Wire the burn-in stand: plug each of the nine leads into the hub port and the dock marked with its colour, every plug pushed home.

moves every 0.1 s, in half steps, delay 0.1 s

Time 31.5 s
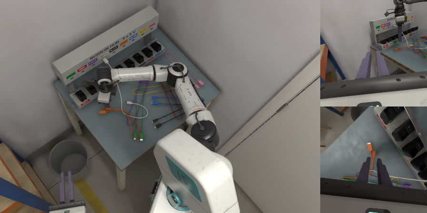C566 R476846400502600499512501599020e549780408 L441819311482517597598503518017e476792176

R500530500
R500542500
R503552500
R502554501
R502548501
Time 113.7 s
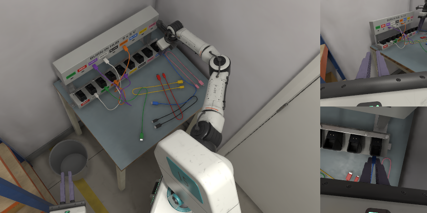C566 R541851480487598515576500565012e591765411 L441819311482516597598504518017e476792176

R495500507
R499500502503500502500
R502500497500500500500
R502500497
hold
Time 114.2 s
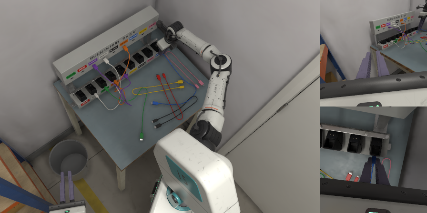C566 R541851480487598516576500565012e592763410 L441819312482517597598503518017e476792176

hold
R502500497498500499510
R502500497498500499508
hold
hold
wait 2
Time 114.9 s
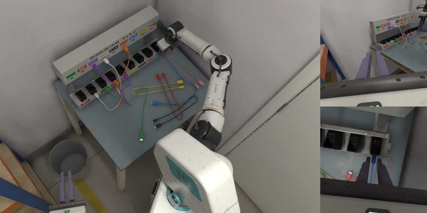C566 R542851480487598515576500565020e592763410 L441819311482517597598503518017e476792176

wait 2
R501498498
R502492497
R507482493
R512470486500504500500
R516470477500514500500
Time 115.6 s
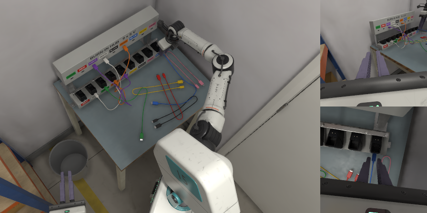C566 R543847478487598516577500564020e595759410 L441819311482517597598503518017e476792176

R521478471498530499500
R524488463497548498500
R527496455494564498500
R531500449494574498500e525476486
R534500448494578498500e521480488
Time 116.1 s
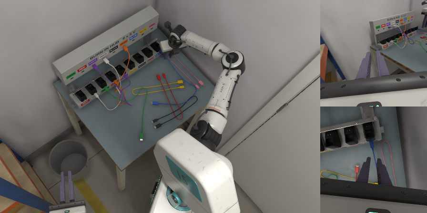C566 R550844467497599517598500521020e602750406 L441819311482517597598503518017e476792176

R531500449494580501500
R533502447494580501500
R534506445493580503500
R533512447493580503500
R533518447493580503500
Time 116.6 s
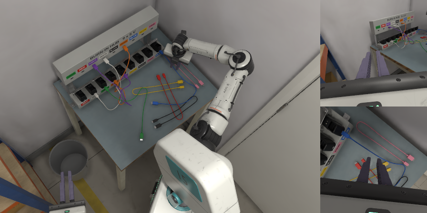C566 R559845452506599511585501448020e606743403 L441819311482517597598503518017e476792176

R531520446495580504500
R531522449495580504500
R530522450497576505500
R526520457497564505500
R519518467498548503500
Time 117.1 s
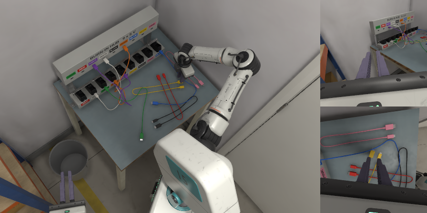C566 R567851439506600503531500405020e609737400 L441819311482517597598503518017e476792176

R511514481499530502500e505500496
R506508492
hold
R500500500500500500500
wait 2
R500504500500498500500
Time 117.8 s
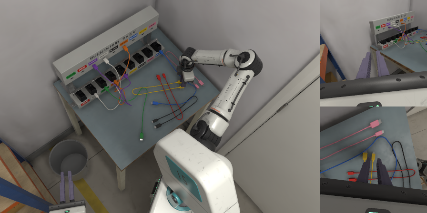C566 R569853436506600501518500402020e609736399 L441819311482517597598503518017e476792176

R500510500499496502500
R500524500499494502500
R497536500499494502500
R497542500
R500540500
